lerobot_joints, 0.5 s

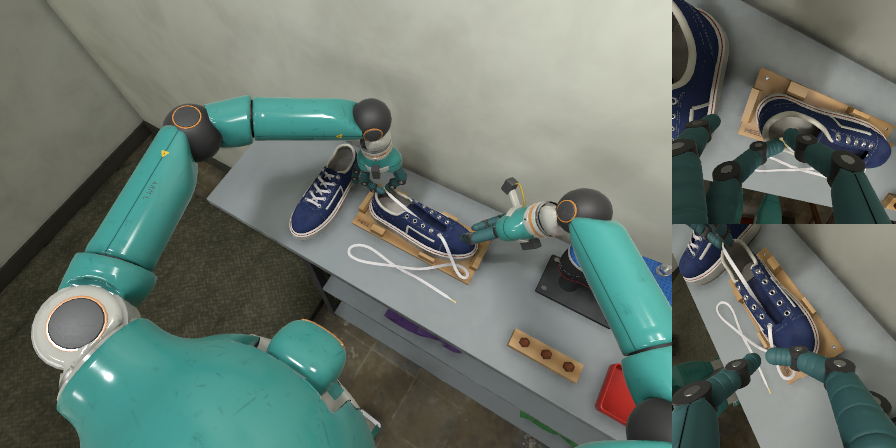R joints 77 54 -68 80 109 -66 69, 535 -131 925, 0 50 -87, 83 -49 -28, 30, tips 0 -32 145, 12 -8 133, -12 38 146. L joints 90 41 -83 76 -87 72 -17, 550 94 902, 7 -9 -99, 34 -94 11, 30, tips 0 8 144, 12 -72 147, -12 -6 145. Torso joints 485. Base. Camera 144 -131 1693, 31 31 -90, 54 -84 -10
{"right_j1.pos": 76.6, "right_j2.pos": 54.2, "right_j3.pos": -67.8, "right_j4.pos": 79.6, "right_j5.pos": 109.3, "right_j6.pos": -66.4, "right_j7.pos": 68.8, "right_grip.pos": 24, "right_thumb_x.pos": 0.0, "right_thumb_y.pos": -32.4, "right_thumb_z.pos": 145.1, "right_index_x.pos": 11.5, "right_index_y.pos": -8.2, "right_index_z.pos": 133.0, "right_middle_x.pos": -11.5, "right_middle_y.pos": 37.9, "right_middle_z.pos": 146.4, "left_j1.pos": 90.4, "left_j2.pos": 40.6, "left_j3.pos": -83.4, "left_j4.pos": 75.8, "left_j5.pos": -86.9, "left_j6.pos": 72.1, "left_j7.pos": -16.7, "left_grip.pos": 24, "left_thumb_x.pos": 0.0, "left_thumb_y.pos": 7.7, "left_thumb_z.pos": 144.4, "left_index_x.pos": 11.5, "left_index_y.pos": -72.1, "left_index_z.pos": 146.5, "left_middle_x.pos": -11.5, "left_middle_y.pos": -6.1, "left_middle_z.pos": 145.5, "t1.pos": 485.0, "forward.pos": 0.0, "left.pos": 0.0, "turn_left.pos": 0.0}

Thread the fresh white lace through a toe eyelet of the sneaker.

{"right_j1.pos": 76.6, "right_j2.pos": 54.2, "right_j3.pos": -67.9, "right_j4.pos": 79.7, "right_j5.pos": 109.1, "right_j6.pos": -66.4, "right_j7.pos": 69.0, "right_grip.pos": 24, "right_thumb_x.pos": 0.0, "right_thumb_y.pos": -31.6, "right_thumb_z.pos": 145.1, "right_index_x.pos": 11.5, "right_index_y.pos": -7.4, "right_index_z.pos": 133.3, "right_middle_x.pos": -11.5, "right_middle_y.pos": 38.0, "right_middle_z.pos": 146.7, "left_j1.pos": 91.0, "left_j2.pos": 41.8, "left_j3.pos": -83.1, "left_j4.pos": 76.5, "left_j5.pos": -86.3, "left_j6.pos": 73.1, "left_j7.pos": -17.2, "left_grip.pos": 23, "left_thumb_x.pos": 0.0, "left_thumb_y.pos": 7.3, "left_thumb_z.pos": 144.3, "left_index_x.pos": 11.5, "left_index_y.pos": -72.2, "left_index_z.pos": 146.4, "left_middle_x.pos": -11.5, "left_middle_y.pos": -5.2, "left_middle_z.pos": 145.2, "t1.pos": 485.0, "forward.pos": 0.0, "left.pos": 0.0, "turn_left.pos": 0.0}
